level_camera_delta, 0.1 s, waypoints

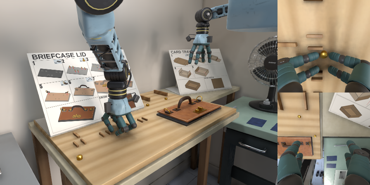R 318 96 993, -1 100 -1, 74 1 67, 112, tips 19 -66 131, 19 66 131, -19 66 131, -19 -66 131. L -71 304 593, 0 100 0, 67 0 -74, 19, tips 19 18 109, 19 -18 109, -19 -18 109, -19 18 109. Base. Camera 314, 0 26 97, 100 1 0

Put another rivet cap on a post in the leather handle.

R500500501500500500500t500499500i500500500m500500500r500500500 L500501500500500500495t500496501i500504501m500504501r500496501 B500499500
